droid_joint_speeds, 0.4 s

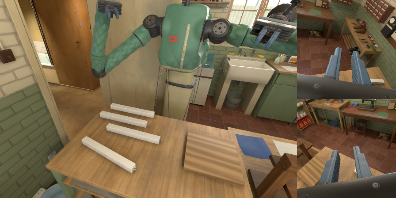R joints 44 32 0 138 -110 91 9, 622 -205 671, 66 67 -34, 73 -68 8, 26. L joints 25 84 -7 136 56 -46 -128, 665 381 626, 90 -30 -31, -27 -95 15, 19. Torso joints 926. Camera 1243 251 700, -78 -34 -53, -41 91 3

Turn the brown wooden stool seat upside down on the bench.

[0.04, -0.02, -0.23, -0.08, 0.33, 0.12, -0.30, 1.00, -0.02, 0.52, -0.47, -0.12, 0.18, 0.50, 0.07, 1.00, -0.001]
